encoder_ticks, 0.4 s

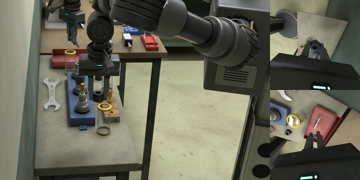R joints 107 12 -125 59 -70 31 84, 659 -219 120, -1 1 -100, 81 -59 -1, 13. L joints 127 44 -121 126 -71 19 94, 433 303 177, 0 0 -100, 96 27 0, 29. Torso joints 730. Base. Camera 211 1352 786, 10 -87 -48, -99 -15 7
3264,2179,622,2720,1246,2398,3001,13,3498,2545,668,3486,1237,2262,3115,29,730,0,0,2048

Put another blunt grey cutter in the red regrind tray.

3218,2115,530,2587,1234,2460,2912,0,3498,2546,668,3486,1237,2263,3115,0,730,0,0,2048
